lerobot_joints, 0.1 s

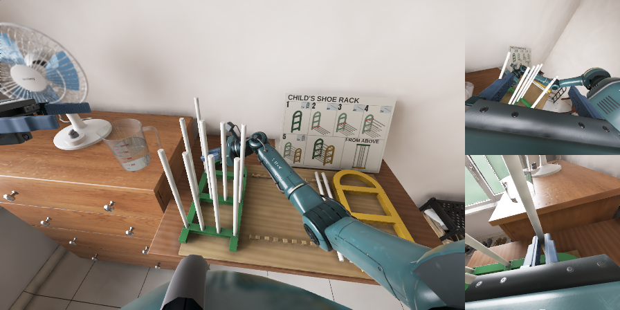R joints 41 6 -21 57 -102 62 -71, 622 -11 119, 31 86 -40, 94 -33 1, 10. L joints 37 39 1 93 -57 89 -33, 463 224 410, 6 -100 -7, -95 -8 29, 110. Torso joints 488. Base. Camera 112 -16 582, 73 -14 -67, -19 -98 0
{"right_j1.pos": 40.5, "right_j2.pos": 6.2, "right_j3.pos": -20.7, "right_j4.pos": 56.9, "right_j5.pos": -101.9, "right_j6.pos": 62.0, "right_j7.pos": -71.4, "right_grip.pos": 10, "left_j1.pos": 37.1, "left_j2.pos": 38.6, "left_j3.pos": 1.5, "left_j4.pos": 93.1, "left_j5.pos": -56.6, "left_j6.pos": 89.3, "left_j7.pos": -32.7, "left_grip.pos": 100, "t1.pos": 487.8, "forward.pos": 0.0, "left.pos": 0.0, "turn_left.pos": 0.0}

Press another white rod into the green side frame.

{"right_j1.pos": 41.0, "right_j2.pos": 6.3, "right_j3.pos": -20.8, "right_j4.pos": 56.5, "right_j5.pos": -101.8, "right_j6.pos": 62.5, "right_j7.pos": -70.7, "right_grip.pos": 0, "left_j1.pos": 37.0, "left_j2.pos": 38.6, "left_j3.pos": 1.5, "left_j4.pos": 93.1, "left_j5.pos": -56.6, "left_j6.pos": 89.3, "left_j7.pos": -32.7, "left_grip.pos": 100, "t1.pos": 488.0, "forward.pos": 0.0, "left.pos": 0.0, "turn_left.pos": 0.0}
